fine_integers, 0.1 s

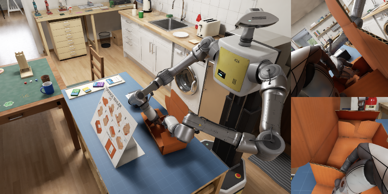R 516 -124 29, -57 7 -82, 18 98 -5, 0, tips 19 43 121, 20 57 122, 7 49 68, -11 47 60. L 567 44 138, -5 -42 -91, 11 90 -42, 26, tips 15 -21 122, 17 -80 124, 7 -47 81, -11 -44 71. Base. Camera 1076 748 992, -37 -72 -59, -89 46 -1
51616,-12432,2938,-2526,-25180,-154,0,1856,4323,12103,1998,5696,12204,733,4865,6770,-1084,4682,5973,56674,4414,13831,-1838,-30367,6659,2598,1491,-2142,12207,1658,-8026,12354,655,-4693,8054,-1081,-4364,7104,0,0,0

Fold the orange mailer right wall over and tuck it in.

51343,-12574,2266,-2517,-25128,-86,0,2151,6911,10735,2489,3380,10611,729,4867,6762,-1086,4680,5980,56599,3756,13542,-1804,-30403,6724,2559,1523,-2180,12189,1668,-8094,12351,656,-4693,8062,-1007,-4364,7158,-1,-12,-5
